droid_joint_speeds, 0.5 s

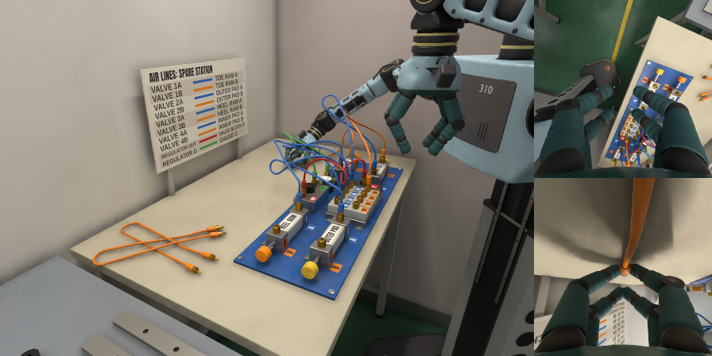R joints 89 96 -126 84 -9 32 -11, 451 -520 30, 70 35 -62, -45 89 0, 7, tips 18 -9 129, 19 15 131, -19 5 130, -19 -4 130. L joints 120 59 -85 121 -60 107 52, 348 199 330, 0 0 -100, 96 -28 0, 26, tips 18 21 131, 19 -21 131, -19 -21 131, -19 21 131. Torso joints 738. Base. Camera 627 688 495, -6 -91 -40, -100 7 -2

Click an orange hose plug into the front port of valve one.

[-0.03, 0.06, 0.13, 0.05, -0.18, 0.02, 0.17, 1.00, 0.001, -0.034, 0.028, 0.000, 0.039, 0.049, 0.000, 0.038, 0.050, 0.000, -0.039, 0.053, 0.00, 0.00, 0.00, 0.00, 0.00, 0.00, 0.00, 0.77, 0.000, 0.000, 0.000, 0.000, 0.000, 0.000, 0.000, 0.000, 0.000, 0.000, 0.000, 0.000, 0.000, 0.000, 0.000, 0.000]
